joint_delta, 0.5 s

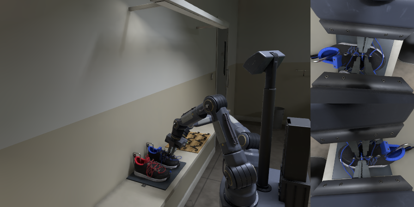R joints 43 62 75 103 -61 43 -51, 517 -46 78, 25 68 -69, 94 0 34, 2. L joints -52 42 -29 94 -11 40 -54, 511 -8 91, 34 -2 -94, -94 -1 -34, 12. Torso joints 471. Base. Camera -37 1133 719, 48 -85 -23, -87 -48 -4

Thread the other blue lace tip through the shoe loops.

R516484500500491525494498 L495464507505502519492501 T499 B500500500
